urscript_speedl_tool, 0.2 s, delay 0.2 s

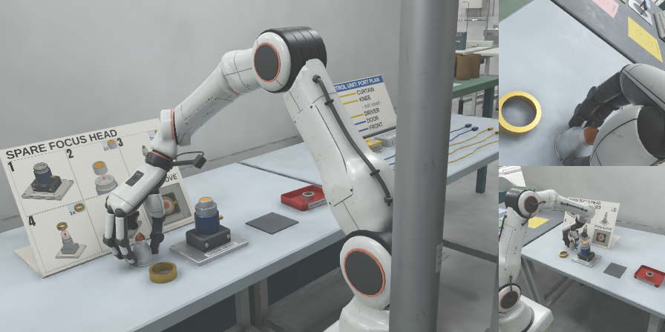R -270 513 1047, 1 100 0, -79 1 -62, 37, tips 21 36 178, 35 94 179, 9 94 179, -14 57 94, -30 55 85. Base. Camera 543, -1 30 95, 100 5 0

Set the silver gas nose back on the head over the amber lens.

speedl(in_tool([0.001, 0.000, -0.017, 0.00, 0.00, 0.00]), a=5)
rq_move(216)
set_thumb([0.002, 0.016, -0.005])
set_index([-0.002, -0.012, -0.002])
set_middle([-0.002, -0.012, -0.003])
set_ring([0.000, -0.001, -0.011])
set_little([0.002, 0.005, -0.011])
set_base([0.000, 0.000, 0.00])
